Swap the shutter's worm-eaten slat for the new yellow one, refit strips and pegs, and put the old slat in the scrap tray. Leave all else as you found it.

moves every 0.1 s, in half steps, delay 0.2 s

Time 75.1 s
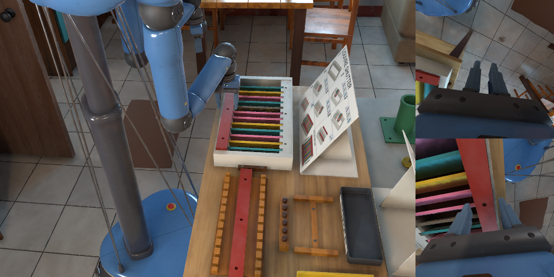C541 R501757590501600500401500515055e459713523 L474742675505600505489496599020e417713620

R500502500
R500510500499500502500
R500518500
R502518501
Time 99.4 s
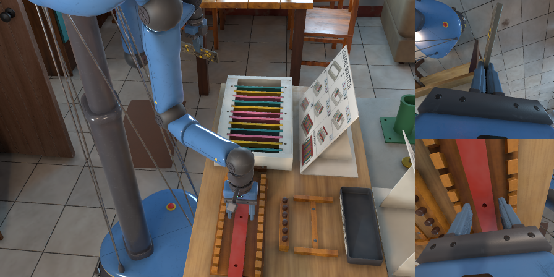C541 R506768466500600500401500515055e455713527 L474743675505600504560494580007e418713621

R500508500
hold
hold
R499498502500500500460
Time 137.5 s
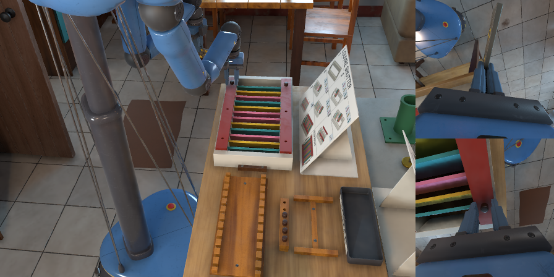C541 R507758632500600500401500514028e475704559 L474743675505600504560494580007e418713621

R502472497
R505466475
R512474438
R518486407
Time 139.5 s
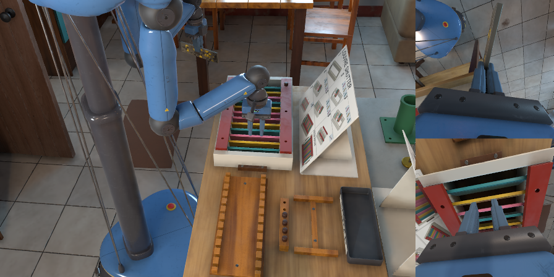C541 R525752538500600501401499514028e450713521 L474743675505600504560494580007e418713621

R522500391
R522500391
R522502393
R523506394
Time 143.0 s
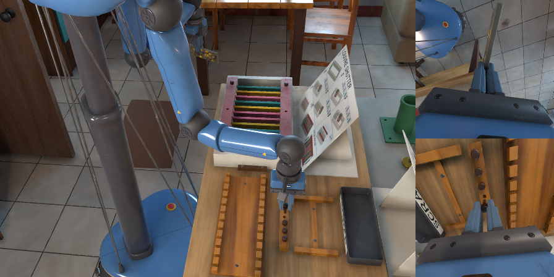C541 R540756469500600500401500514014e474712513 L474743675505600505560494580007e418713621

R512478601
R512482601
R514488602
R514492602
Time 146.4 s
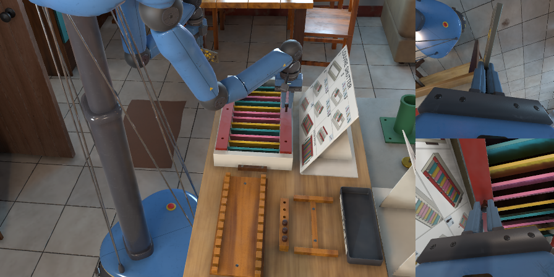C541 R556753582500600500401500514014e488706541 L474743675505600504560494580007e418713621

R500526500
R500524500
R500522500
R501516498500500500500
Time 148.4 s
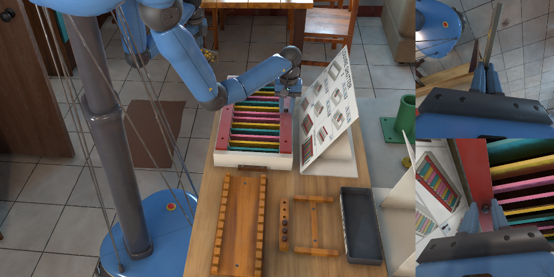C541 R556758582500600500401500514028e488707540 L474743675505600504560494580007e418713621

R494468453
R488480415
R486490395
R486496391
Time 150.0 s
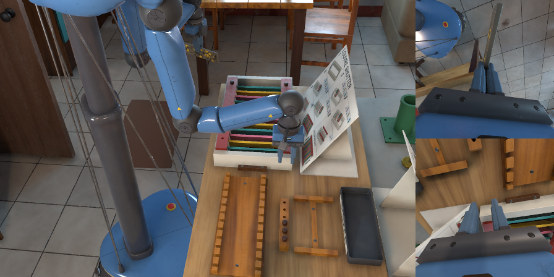C541 R544752503500600501401500514028e469713520 L474743675505600504560494580007e418713621

R487518389
R486522391
R487526394
R488532399
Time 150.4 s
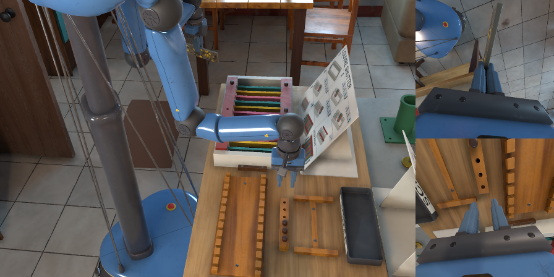C541 R541755479500600501401500514028e472712515 L474743675505600504560494580007e418713621

R491534422
R495536449
R498536476
R500530491
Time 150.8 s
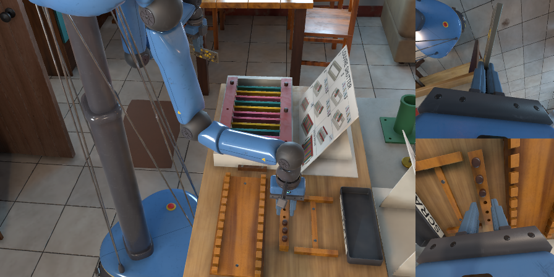C541 R538762460500600501401500514028e476711509 L474743675505600504560494580007e418713621

R501518498
hold
hold
hold
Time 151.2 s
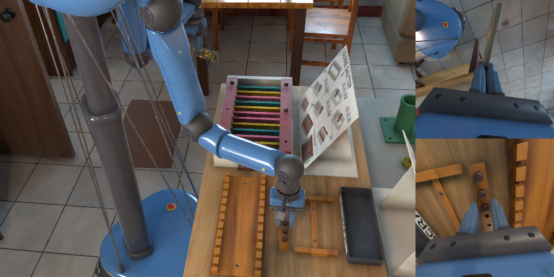C541 R538768458500600500401500514028e476710509 L474743675505600504560494580007e418713621

R500500500500500500472
hold
hold
hold
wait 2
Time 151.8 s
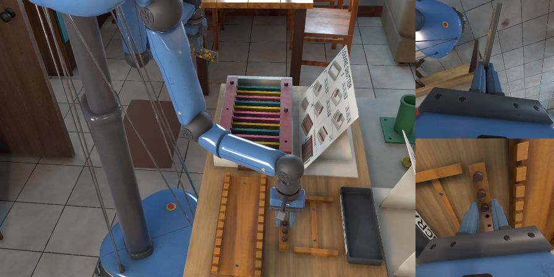C541 R538768458500600500401500514017e476711509 L474743675505600504560494580007e418713621

R498496499
R498492499
R500484500
R500474500
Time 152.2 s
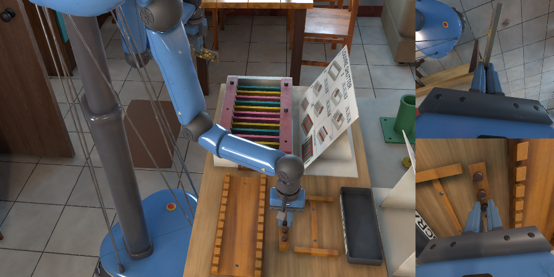C541 R538767458500600500401500514014e476711509 L474743675505600504560494580007e418713621

R500468500
R500464500
R497460514
R493456537
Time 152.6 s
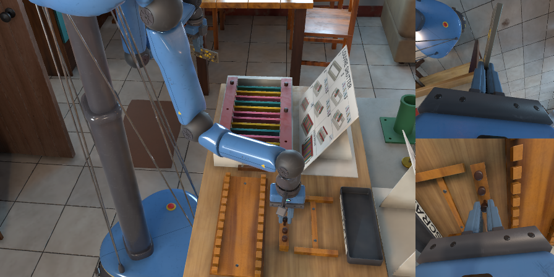C541 R538761458500600500401500514014e476710508 L474743675505600504560494580007e418713621

R487460564
R480466588
R479474603
R479480606
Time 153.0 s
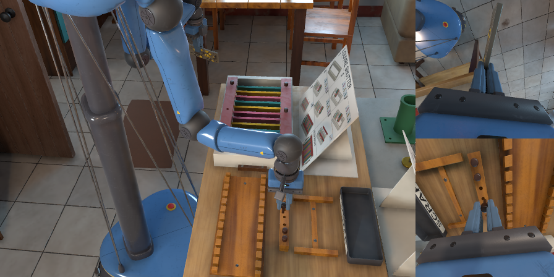C541 R536752468501600500401501514014e471712515 L474743675505600505560494580007e418713621

R479486606
R477492606
R477496606
R477500606
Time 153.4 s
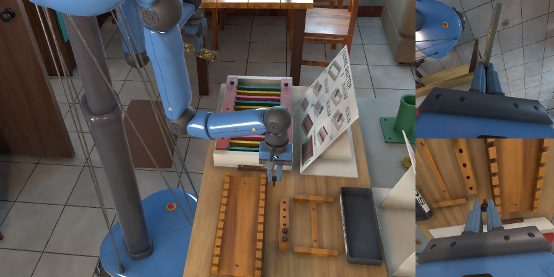C541 R532748492500600499401501514014e460713522 L474743675505600504560494580007e418713621

R474502607
R471500608
R470500607
R466502605
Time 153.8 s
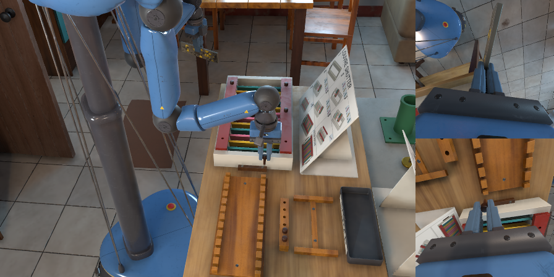C541 R526748515500600499401501514014e449713523 L474743675505600504560494580007e418713621

R465502602
R464502604
R464502604
R464500604
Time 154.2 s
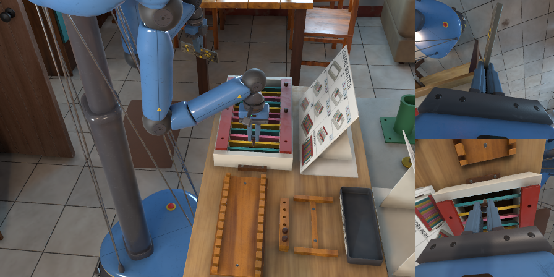C541 R519748538501600499401501514014e445712518 L474743675505600504560494580007e418713621

R462500605
R462500605
R463502603
R463502603
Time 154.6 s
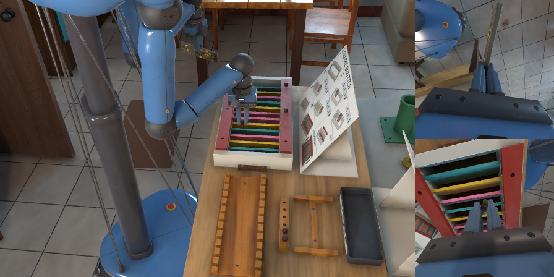C541 R511748561501600499401501514014e451713516 L474743675505600504560494580007e418713621

R468502592
R477504574
R482504556
R486506545
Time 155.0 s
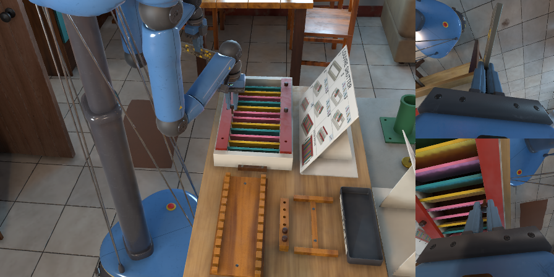C541 R504748582501600500401501514014e458713522 L474743675505600504560494580007e418713621

R490504529
R498502512
R501500503
hold
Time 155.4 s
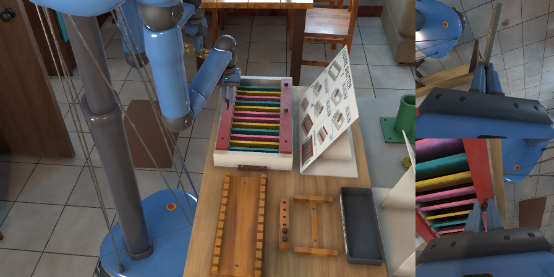C541 R501749590500600500401500514014e460713525 L474743675505600504560494580007e418713621

hold
R497506498
R497510496
R499512497
R498514499
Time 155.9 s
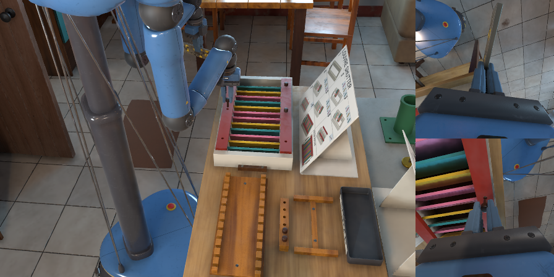C541 R501750590500600500401500514014e460713525 L474743675505600504560494580007e418713621

R500516500
R500516500
R500520500
R500524500
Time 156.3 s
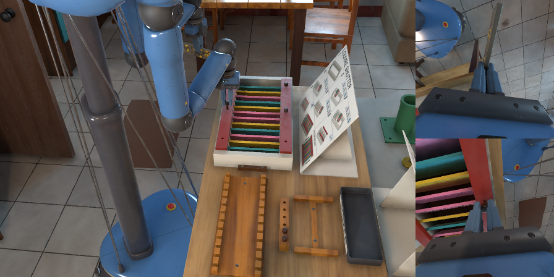C541 R501753590500600500401500514014e459713524 L474743675505600504560494580007e418713621

R500526500
R500524500
R499520497
R499514497
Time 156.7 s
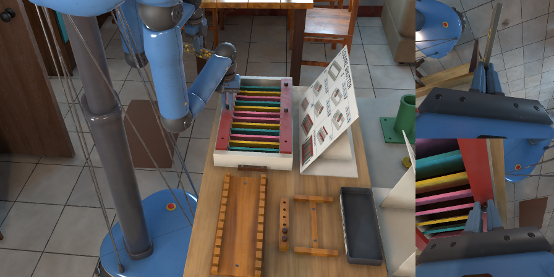C541 R501757590501600500401500514014e459713523 L474743675505600504560494580007e418713621

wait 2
R498504499
R499498497
hold
R498496499
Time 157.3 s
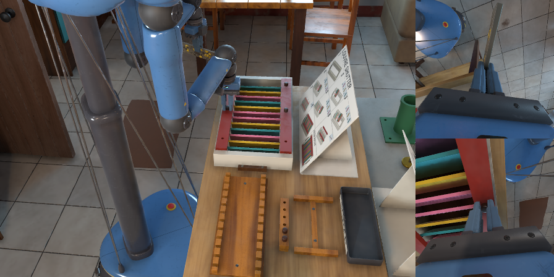C541 R501758590501600501401500514014e459713523 L474743675505600504560494580007e418713621

hold
hold
R500498500
R500500500500500500514
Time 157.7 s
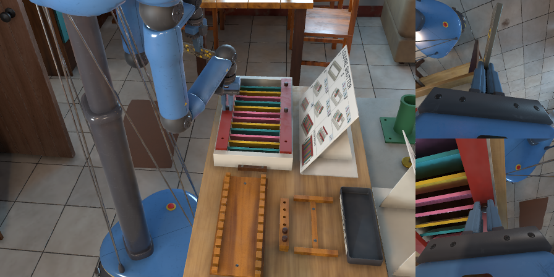C541 R501758590500600500401500514014e459713523 L474743675505600504560494580007e418713621

hold
hold
hold
hold
hold
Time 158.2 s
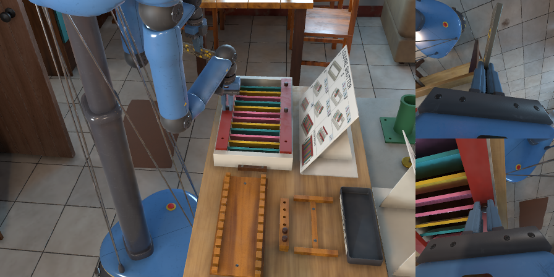C541 R501758590500600500401500514020e459713523 L474743675505600504560494580007e418713621

R500496500
R501482498
R503468490
R512470459
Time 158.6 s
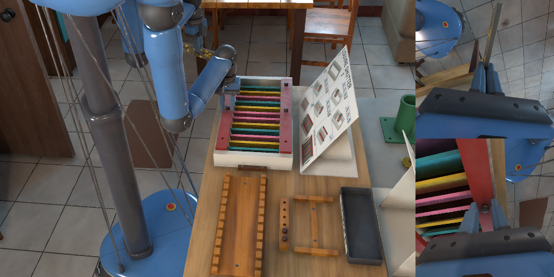C541 R501758590500600500401500514028e459713523 L474743675505600504560494580007e418713621

R524480424
R531490405
R534496400
R534498400
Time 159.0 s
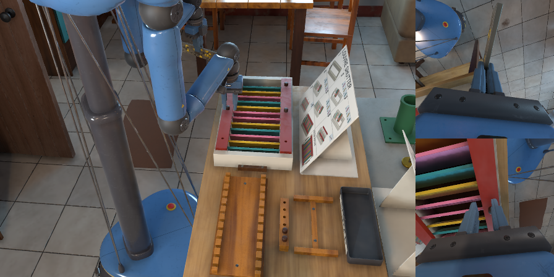C541 R505752579500600501401500514028e454713518 L474743675505600504560494580007e418713621

R534500400
R534500400
R535500398
R535500398
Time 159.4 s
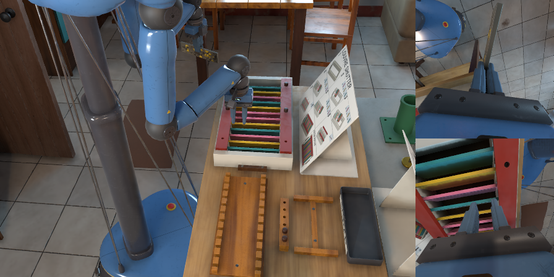C541 R512752556500600501401500514028e445712515 L474743675505600504560494580007e418713621

R533500397
R533500397
R533500397
R531500396
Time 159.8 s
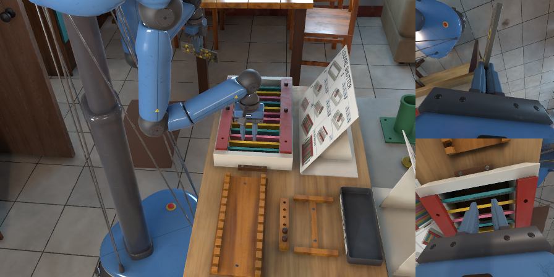C541 R519752534500600501401500514028e443712521 L474743675505600504560494580007e418713621

R531500396
R528500394
R525500395
R523502394
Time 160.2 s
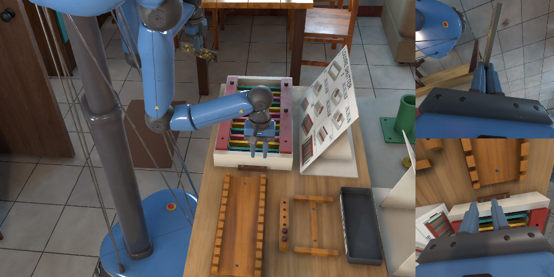C541 R526752511500600501401500514028e451713525 L474743675505600504560494580007e418713621

R522502393
R522506393
R521510394
R521516394497500501500
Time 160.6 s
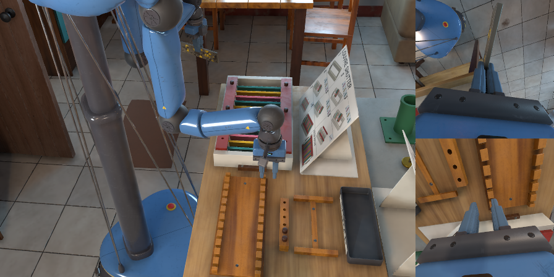C541 R530752488501600501401500514028e462713521 L474743675505600504560494580007e418713621

R520522396
R519528398
R520530403
R515532428
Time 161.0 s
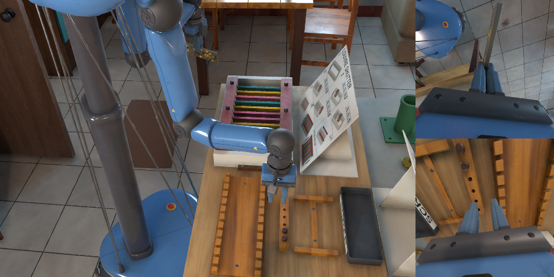C541 R534756465500600501401500514028e473711511 L474743675505600504560494580007e418713621

R509536455
R504536477
R502528492
R501516498
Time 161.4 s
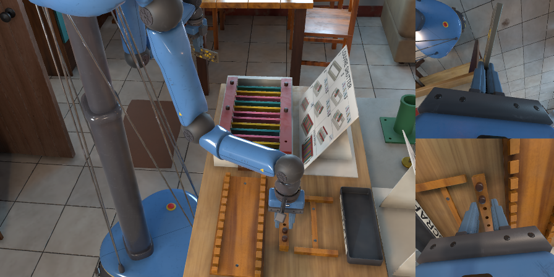C541 R537764451500600501401500514028e478709505 L474743675505600504560494580007e418713621

hold
hold
R500500500500500500472
hold
hold
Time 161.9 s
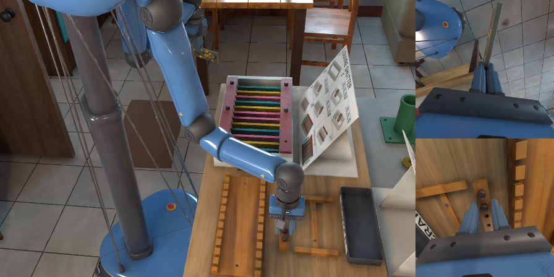C541 R537767451500600500401500514028e478709505 L474743675505600504560494580007e418713621

hold
hold
hold
R500498500
R500494500
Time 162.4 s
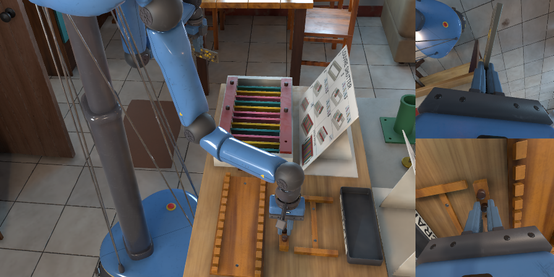C541 R537767451500600500401500514014e478709505 L474743675505600504560494580007e418713621

R502490501
R502480501
R500470500
R500466500
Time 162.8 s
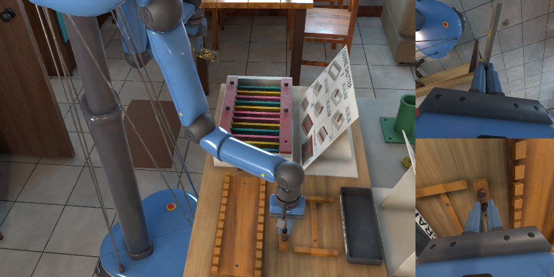C541 R537766451500600500401500514014e478709505 L474743675505600504560494580007e418713621

R500462504
R502458524
R505456551
R509462578
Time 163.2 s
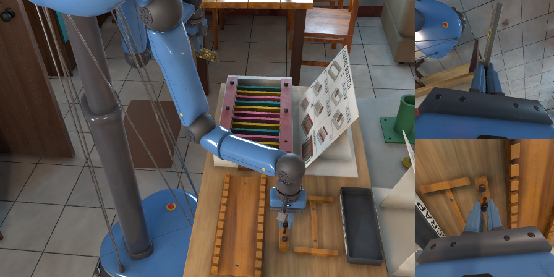C541 R537757452500600500401500514014e478710506 L474743675505600504560494580007e418713621

R513470599500500500500
R513480606
R514484609
R514490609
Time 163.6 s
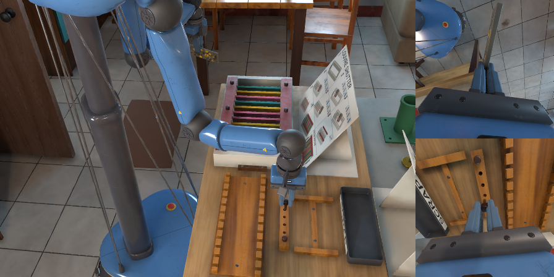C541 R540750471500600499401500514014e474712514 L474743675505600505560494580007e418713621

R515494607
R514496609
R516498610
R516500610
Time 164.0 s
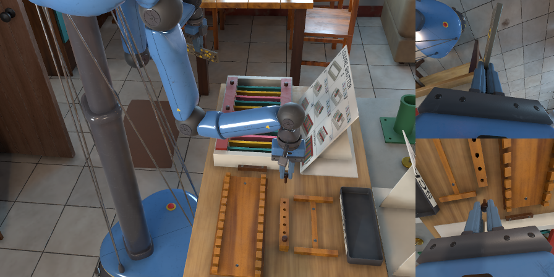C541 R543748494500600499401500514014e470712519 L474743675505600504560494580007e418713621

R516502610
R514500609
R514500605
R513504588
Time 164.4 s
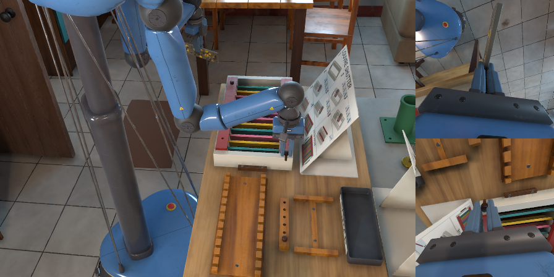C541 R547748519500600499401500514014e471713523 L474743675505600504560494580007e418713621

R510506568
R510506552
R506504538
R503502520
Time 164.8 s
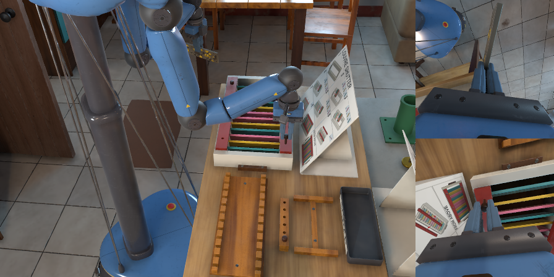C541 R549748536500600499401500514014e474712525 L474743675505600504560494580007e418713621

hold
R500500500
R500500500
hold
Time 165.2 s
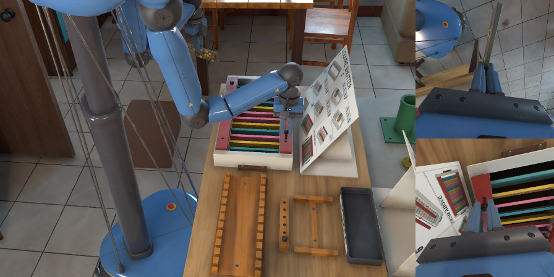C541 R550749540500600500401500514014e474712526 L474743675505600504560494580007e418713621

hold
R499504497
R500510496
R499512497
R499514497
R498516499
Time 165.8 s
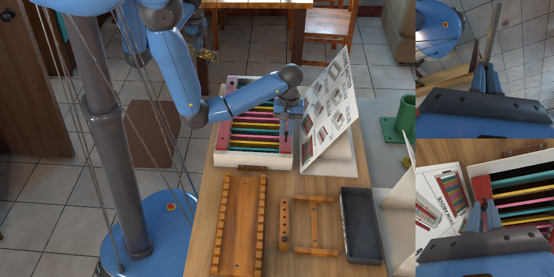C541 R550750540500600500401500514014e474712526 L474743675505600504560494580007e418713621

R500518500
R499520502
R500522500
R500526500
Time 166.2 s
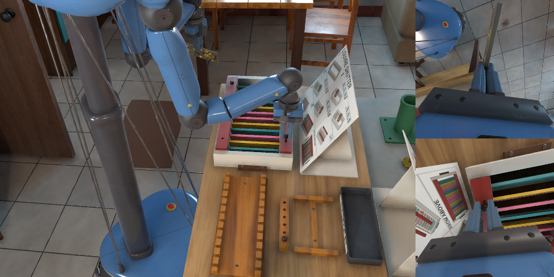C541 R550754540500600500401500514014e473712525 L474743675505600504560494580007e418713621

R500524500
R500522500
R500516500
hold
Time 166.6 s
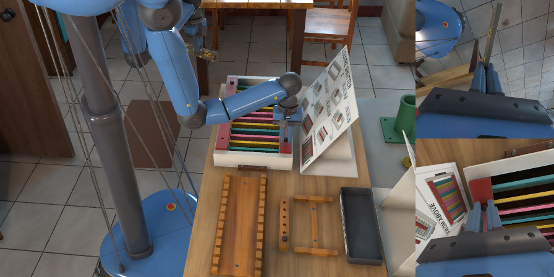C541 R550758540501600500401501514014e472712525 L474743675505600504560494580007e418713621

hold
R500504500
R500498500
hold
hold
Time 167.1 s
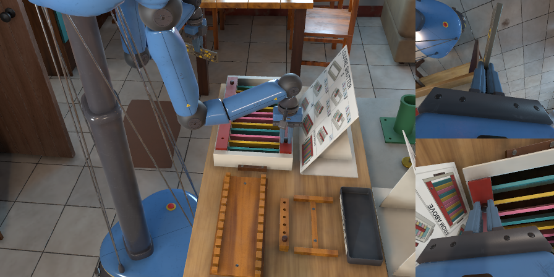C541 R550758540500600500401500514014e472712525 L474743675505600504560494580007e418713621

hold
hold
hold
R500498500500500500514
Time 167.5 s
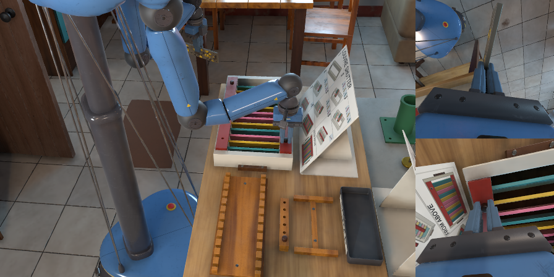C541 R550758540500600500401500514014e472712525 L474743675505600504560494580007e418713621

hold
hold
hold
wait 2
R499490497
